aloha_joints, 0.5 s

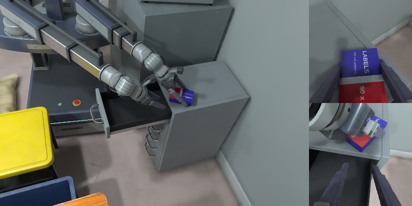R joints -40 156 156 43 -72 110, 557 452 637, -17 69 -70, 97 23 -1, 48. L joints 30 35 58 -32 -55 -134, 542 578 638, 28 66 -69, 92 -40 0, 72. Torso joints 314. Camera 1271 187 1533, -61 20 -77, 20 97 10
[0.531, 0.035, 0.058, -0.554, -0.952, -2.332, 0.90, -0.694, 0.156, 0.156, 0.742, -1.253, 1.917, 0.60, 0.314]

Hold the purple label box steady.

[0.522, 0.028, 0.050, -0.469, -0.889, -2.471, 0.83, -0.708, 0.155, 0.155, 0.723, -1.251, 1.916, 0.60, 0.313]
